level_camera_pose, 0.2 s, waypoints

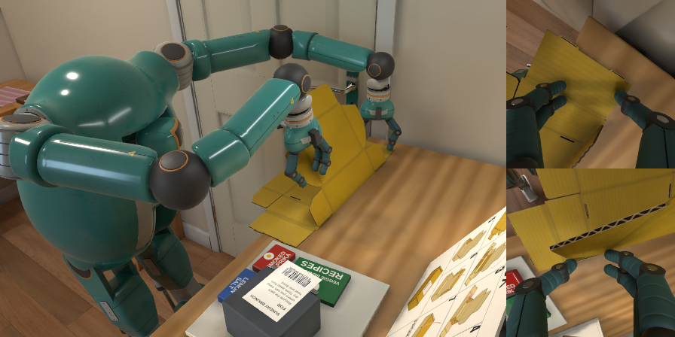R 81 511 821, 15 98 14, 74 -21 64, 37, tips 0 -28 145, 12 27 147, -12 26 147. L 294 604 1096, 0 100 1, 99 1 -17, 66, tips 0 42 146, 12 -41 147, -12 -41 146. Base. Camera 1503, -5 51 86, 100 9 0
R520628455515598514574479564037t500500500i500500500m500500500 L574651524500600501599501483066t500500500i500500500m500500500 B500500500

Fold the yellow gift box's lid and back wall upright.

R520624449523595520590471534037i500499500 L573655524499600502599501484066t500501500i500498500m500504502
